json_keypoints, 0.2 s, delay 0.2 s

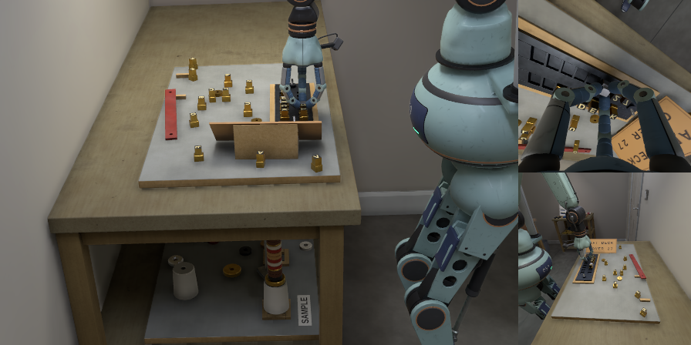R 352 24 55, 1 6 -100, 1 100 6, 12, tips 0 -13 146, 13 7 147, -12 7 147. Base. Camera 390 1538 722, 4 -87 -49, -100 -2 -4
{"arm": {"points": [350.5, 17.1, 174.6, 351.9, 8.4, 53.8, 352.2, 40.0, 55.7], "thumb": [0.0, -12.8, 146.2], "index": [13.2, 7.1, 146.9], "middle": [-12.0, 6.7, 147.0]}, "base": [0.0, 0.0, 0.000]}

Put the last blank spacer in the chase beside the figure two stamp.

{"arm": {"points": [350.5, 17.1, 170.0, 352.0, 14.1, 49.6, 352.2, 34.1, 50.8], "thumb": [0.0, -10.0, 144.4], "index": [5.0, 4.2, 143.3], "middle": [-3.2, 5.3, 143.6]}, "base": [0.1, 0.0, 0.000]}
